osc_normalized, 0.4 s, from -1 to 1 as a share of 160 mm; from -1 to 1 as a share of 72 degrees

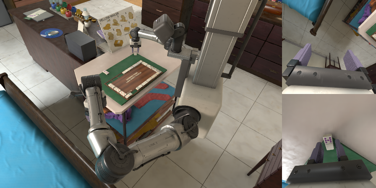R 569 -629 44, 0 0 -100, -92 -40 0, 36. L 438 281 303, 0 0 -100, 0 -100 0, 94. Base. Camera 90 761 1010, 20 -67 -72, -95 -31 3

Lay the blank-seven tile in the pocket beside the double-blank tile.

[0.001, 0.002, -0.080, 0.000, 0.000, 0.000, 0.62, 0.000, 0.000, 0.000, 0.000, 0.000, 0.000, -1.00, 0.000, 0.000, 0.000]
